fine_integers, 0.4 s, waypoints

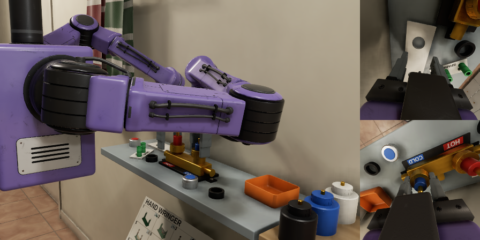R 464 -55 72, 0 0 -100, 14 99 0, 42. L 504 164 30, 0 0 -100, -100 -7 0, 55. Base. Camera -95 -771 347, 55 81 -21, 83 -56 3
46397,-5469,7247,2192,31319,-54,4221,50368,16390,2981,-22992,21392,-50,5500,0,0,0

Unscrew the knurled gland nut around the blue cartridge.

46332,-5404,6893,2247,31331,-43,3228,50364,16399,2978,-22981,21398,-58,5500,-3,0,-1
